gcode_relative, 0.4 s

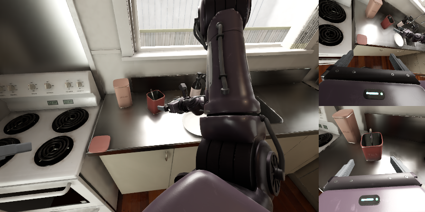R 419 -533 131, 83 -21 -52, -26 -97 -3, 110. L 496 30 305, 14 -74 -66, -73 -52 43, 110. Camera 109 -68 601, 47 -59 -66, -78 -63 0

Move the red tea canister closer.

T1 G91 G1 X11.2 Y-3.2 Z-9.0 A-1.6 B-1.1 C-1.0 S110.0
T2 G91 G1 X-0.4 Y-0.1 Z0.2
